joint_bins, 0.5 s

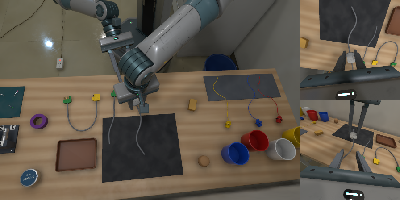R joints 75 -10 -76 90 -142 57 41, 578 393 866, 41 75 -51, 88 -48 0, 50. L joints -45 136 27 76 128 -74 71, 647 504 887, 0 -1 -100, 88 -47 0, 31. Torso joints 504. Camera 820 653 1513, -33 -18 -93, -64 76 8

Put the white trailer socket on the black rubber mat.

128 133 130 140 128 135 132 100 91 142 142 56 144 107 90 0 128
